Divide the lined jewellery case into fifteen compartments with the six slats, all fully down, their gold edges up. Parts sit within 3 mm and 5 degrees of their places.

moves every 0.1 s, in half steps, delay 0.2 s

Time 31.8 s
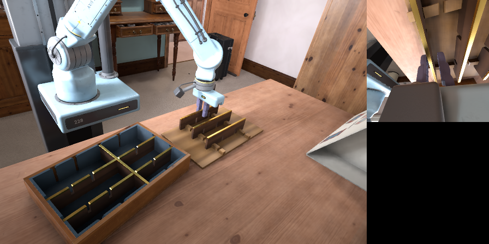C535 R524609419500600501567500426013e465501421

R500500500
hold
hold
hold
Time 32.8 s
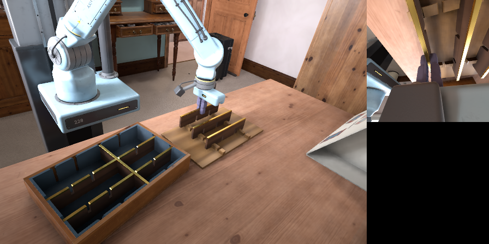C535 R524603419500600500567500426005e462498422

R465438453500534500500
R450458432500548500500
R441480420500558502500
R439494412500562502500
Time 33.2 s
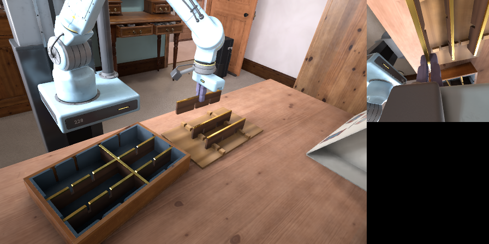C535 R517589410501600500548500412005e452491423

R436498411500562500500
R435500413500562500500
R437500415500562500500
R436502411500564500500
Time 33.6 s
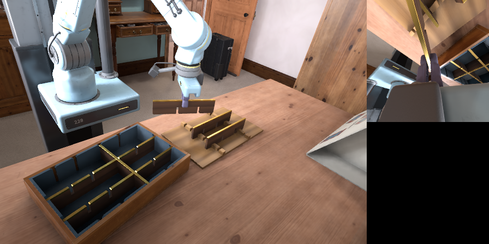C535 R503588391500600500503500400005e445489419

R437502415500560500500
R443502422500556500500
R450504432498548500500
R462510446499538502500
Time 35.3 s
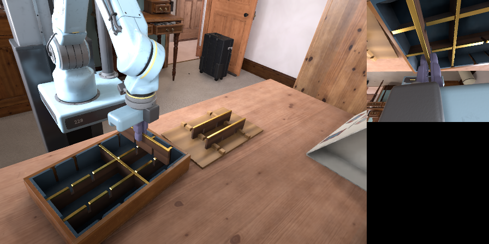C535 R483596362500600500437500422005e441492409

R500530500
R500540500
R500544500
R500544500
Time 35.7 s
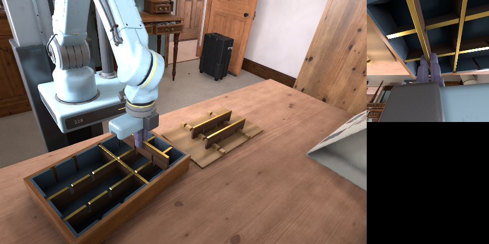C535 R483602362500600500437500422005e443495406

R500532500
R500522500
R500510500
hold
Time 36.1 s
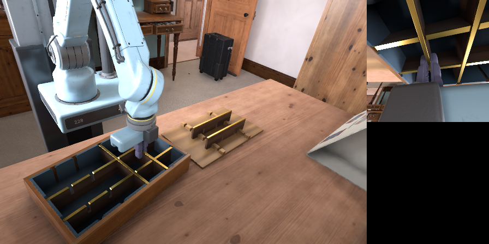C535 R483609362500600500437500422005e446498403

hold
R500504500500500500512
hold
hold
hold
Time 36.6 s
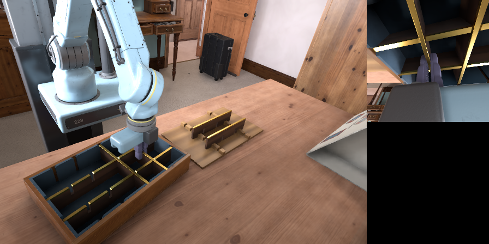C535 R483610362500600500437500422018e446499403

hold
hold
R503486503
R506470507
R503452505
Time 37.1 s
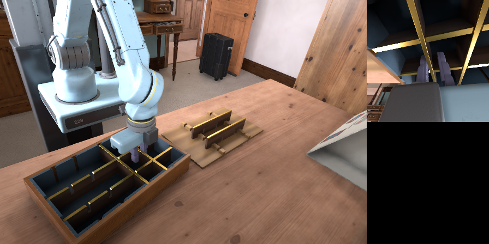C535 R483610362500600500437500422018e446498403

R507440504500496500500
R534446520500478500500
R565464537500458500500
R584480547500446500500
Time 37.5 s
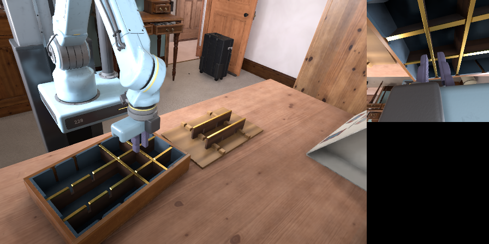C535 R485599363500600500440500420018e443493409

R584492549500442502500
R587498550500440500500
R589502550502440500500
R589500550500440500500
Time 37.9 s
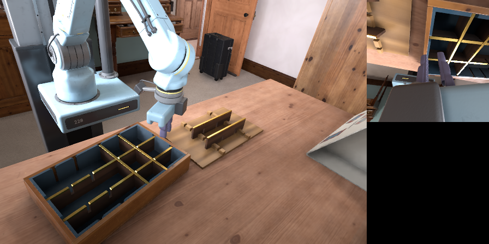C535 R503595374500600500477500403018e450496411

R589502550500442500500
R587500550500442500500
R587502550500440500500
R580504546500446498500
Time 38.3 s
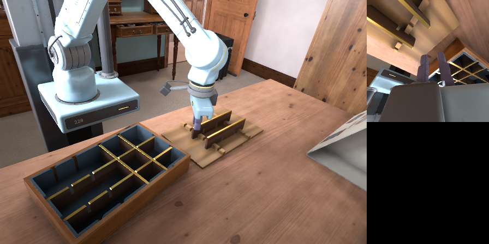C535 R525595387499600500529500404018e460502411

R572506542501452498500
R556508533502462500500
R541510523500472500500
R524514513500484500500
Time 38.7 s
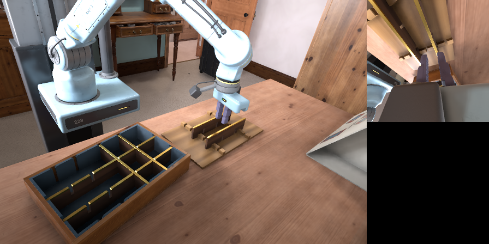C535 R540596396500600500562501421018e469509412

R510516506500494500500
R502512501
R500508502
R500504500
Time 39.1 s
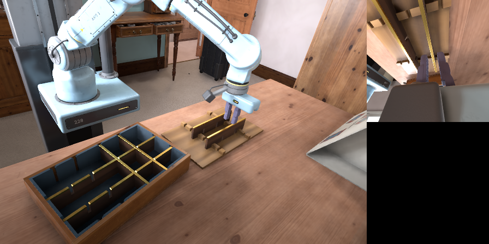C535 R544599398500600500567500426018e472512412

hold
hold
R500514500
R500530500
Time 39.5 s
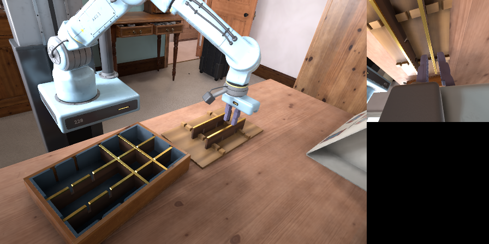C535 R544599398500600500567500426018e472512412

R502538500
R501534498
R501526498
R501516498500500498482
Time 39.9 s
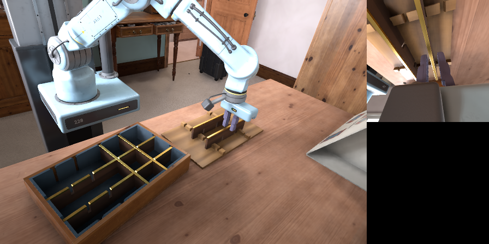C535 R544607397500600500567501426018e474516411

R501508498
hold
hold
R500500500
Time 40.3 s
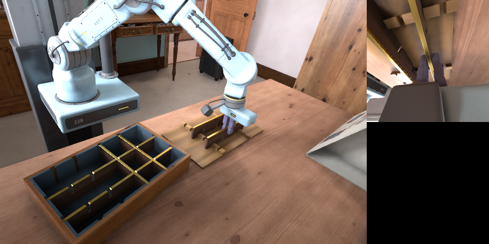C535 R544609397500600500567500426006e475517410

hold
hold
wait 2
R500488500
R500472500
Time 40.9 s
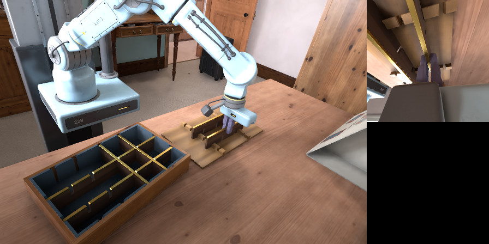C535 R544609397500600500567500426005e475517410

R500450500
R498436499500502500500
R480430486500510500500
R457432470500520500500
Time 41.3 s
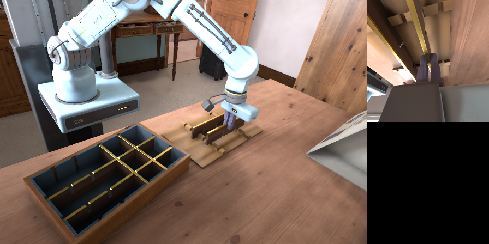C535 R544599397500600500567500425005e472512412

R430454450500534502500
R412476436500544502500
R406492429500546500500
R404496431500546500500
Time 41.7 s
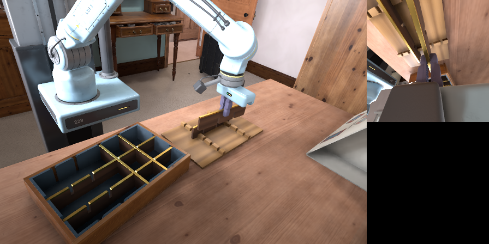C535 R533589389500600500551500414005e461503411

R404500431500548500500
R404500429500548500500
R406500431500546500500
R407500433500546502500
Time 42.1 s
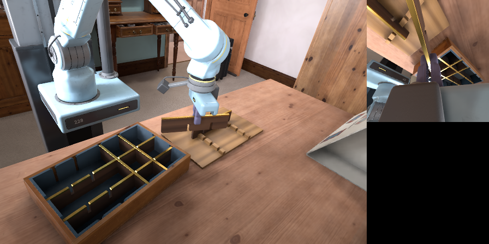C535 R511589373501600500516500401005e449496408

R402500430500548502500
R404500429500548500500
R404500431500548500500
R404500431500546500500
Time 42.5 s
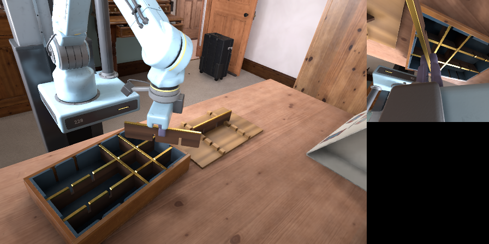C535 R488589355500600500476500403005e439494405

R412502436500542500500
R421506441498538500500
R442510457498530500500
R457514470500522502500
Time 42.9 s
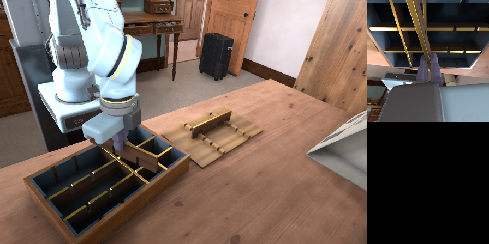C535 R470589343501600500449501414005e433494400

R477516483500512502500
R490516494500504500500
R498512500
hold
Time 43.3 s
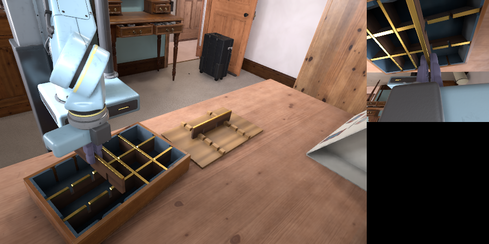C535 R462592337500600500437500422005e432496397

R502502500
hold
hold
hold
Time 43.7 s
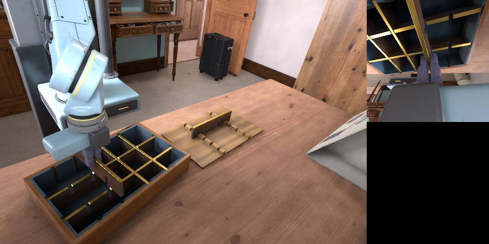C535 R462594337500600500437500422005e432496397

R500508500
R500518500
R500522498
R500522500
R500528500
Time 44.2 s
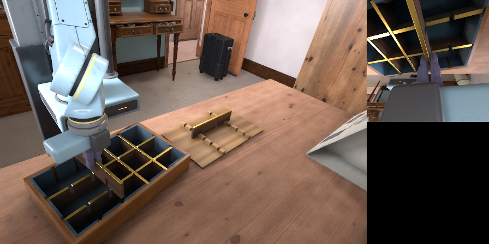C535 R462596337500600500437500422005e432497395

R500540500
R500546500
R500542500
R500532500
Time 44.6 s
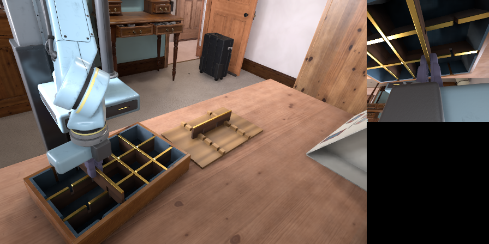C535 R462605337500600500437500422005e434501392

R500520500
R500510500
hold
hold
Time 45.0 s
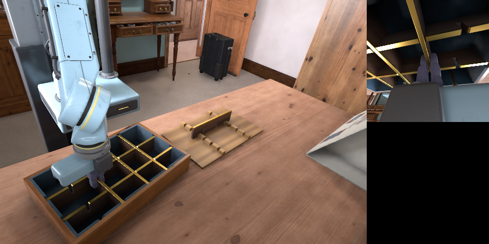C535 R462610337500600500437500422005e435503390

R500504500500500500512
hold
hold
hold
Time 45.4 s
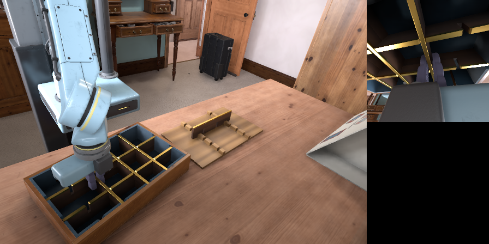C535 R462610337500600500437500422018e435503389

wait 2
R503488503
R506472507
R504454507
R506444507500504500500
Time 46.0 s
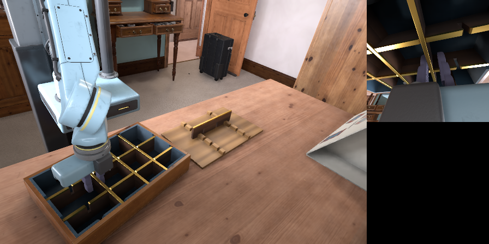C535 R463607337500600500437500422018e435502391

R527448524500518500500
R555458548500536500500
R572476566500548500500
R581490575500554500500
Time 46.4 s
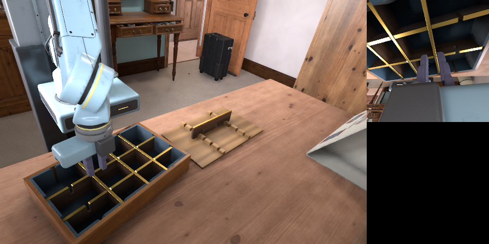C535 R467597341500600500430500429018e437496399

R581498575500554500500
R581500576502554500500
R581500576502556500500
R586500577500558500500
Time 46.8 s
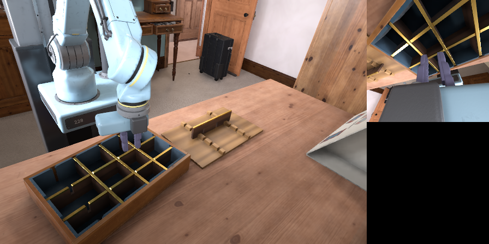C535 R484595358500600500407500462018e447494411

R583500576500556500500
R583500576500556500500
R581500575500554500500
R581500575500554500500
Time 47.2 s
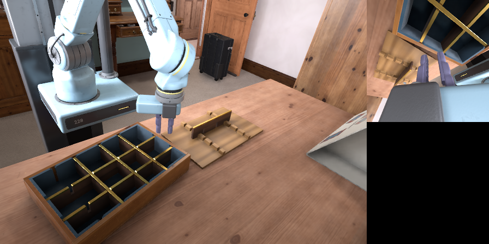C535 R503595375500600500400500505018e458495423

R581500576502556500500
R581502576502556500500
R576502572500552500500
R567506561500544500500
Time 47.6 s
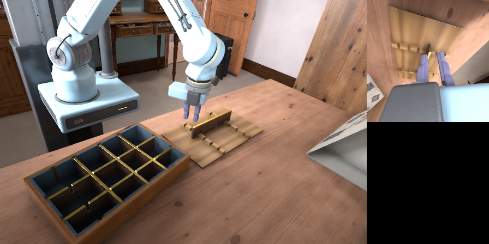C535 R523595394500600500414500550018e469499435

R553508546500534500500
R540512535500526500500
R522514521500516498500
R508516506
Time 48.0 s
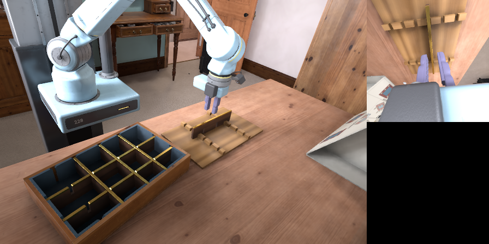C535 R535597405499600500431500572018e476505443

R500512500
R500506500
R500502500
hold
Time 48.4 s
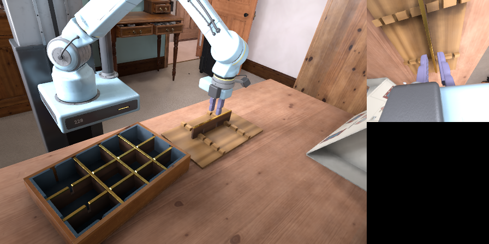C535 R536599406500600500433500574018e477506444

hold
hold
R498514500
R498530500500500502500
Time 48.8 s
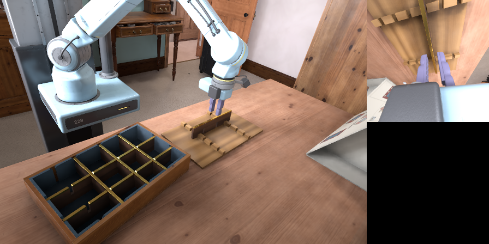C535 R536600406500600500432500574018e477506444

R498538500
R498534500
R497526503
R497516503500500500482
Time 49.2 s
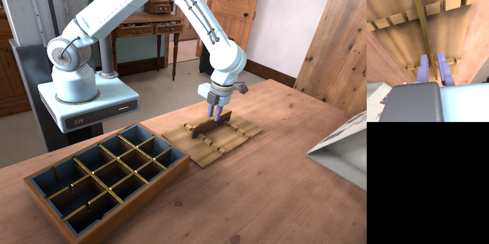C535 R535607406499600500433499574018e480509443

R499510502
hold
hold
hold
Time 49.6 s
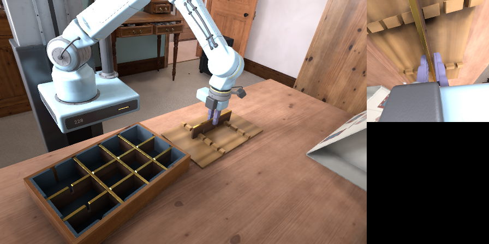C535 R535609407499600500433499574006e481510443

hold
hold
R500486500
R500470500
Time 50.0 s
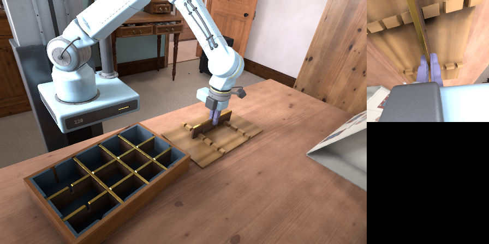C535 R535609407499600500433499574005e481510443

R500452500
R497438497
R481432482500490500500
R464434464500478500500
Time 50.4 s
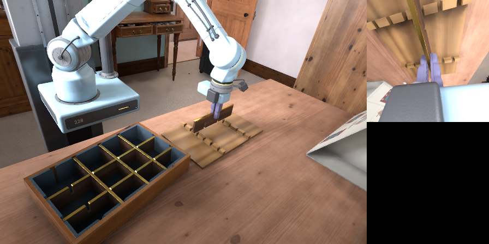C535 R535599406499600500432500574005e477505444

R440452441500464500500
R424478426500454500500
R417492418500450500500
R416498420500450500500
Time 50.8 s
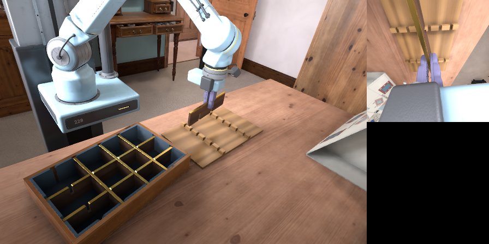C535 R523589394500600500416500554005e466497437

R415500418500448500500
R415500416500448500500
R415500416500448502500
R418498420500450502500
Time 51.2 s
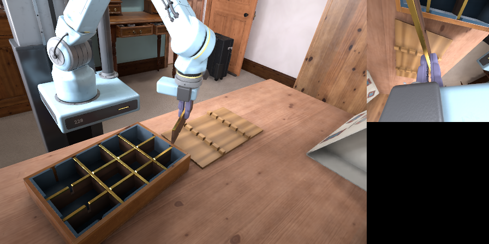C535 R504589376500600500402500517005e456493425

R416500420500450500500
R416502420500448500500
R418500420500448500500
R417500418500450500500
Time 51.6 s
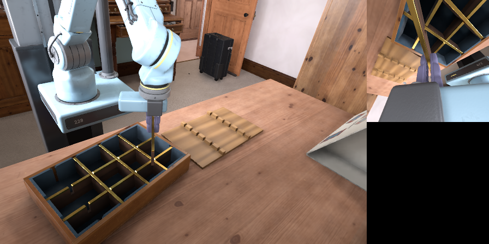C535 R486589358500600500402500478005e446493413

R415500416500450500500
R418500422500450500500
R424502426498452500500
R432508435500458498500
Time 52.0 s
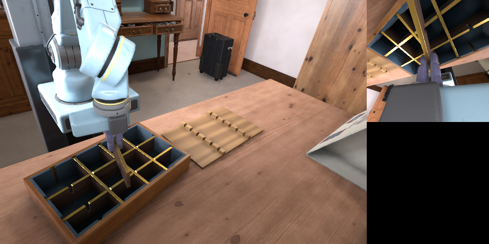C535 R465589338500600501421500439005e436495401

R448510449500468500500
R462514462498476500500
R481516480
R492516492500496500500
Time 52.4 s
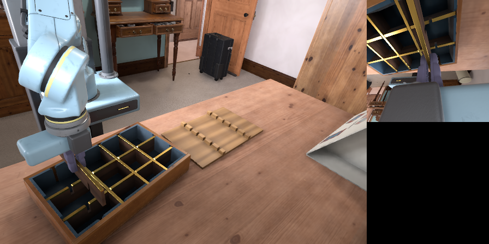C535 R455592328500600500436500423005e430498393

R500512500
R500506500
hold
R500500500
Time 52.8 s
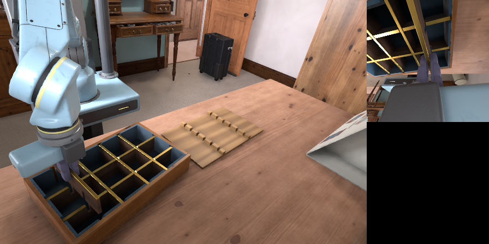C535 R454594327500600500437500423005e429499391

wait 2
R500508500
R500516500
R500520500
R500522500
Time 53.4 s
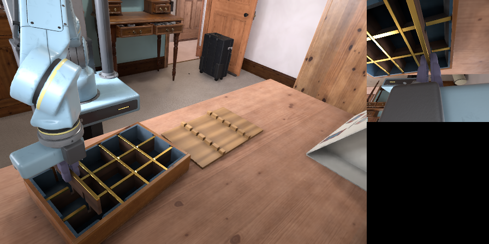C535 R454596327500600500437500422005e430500391

R500532500
R500542500
R500544500
R500542500
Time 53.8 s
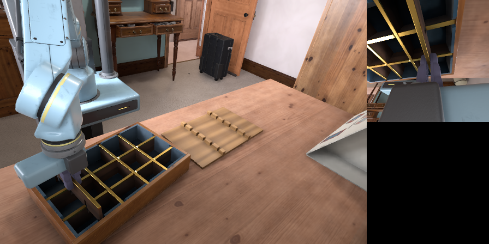C535 R454602327500600500437500423005e431503388

R500532500
R500520500
R500510500
hold
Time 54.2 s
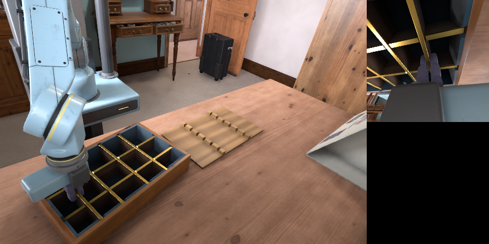C535 R454610327500600500437500423005e432506385

R500504502500498500500
hold
hold
R500504500500500500512
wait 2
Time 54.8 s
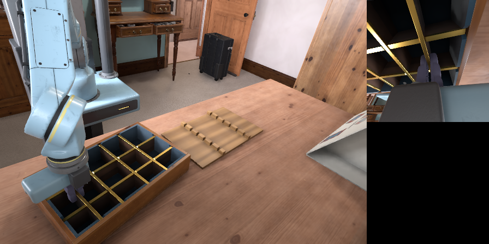C535 R454610327500600500437500422008e432506385

hold
hold
hold
R503486503
R506470507
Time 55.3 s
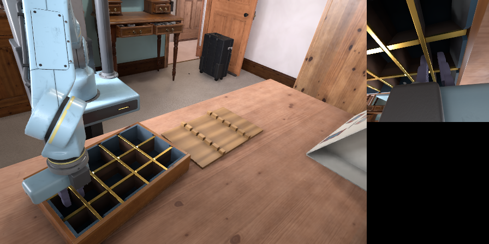C535 R454610327500600500437500422018e432506385

R506452507
R501436504
R498418507
R495410512500500500540
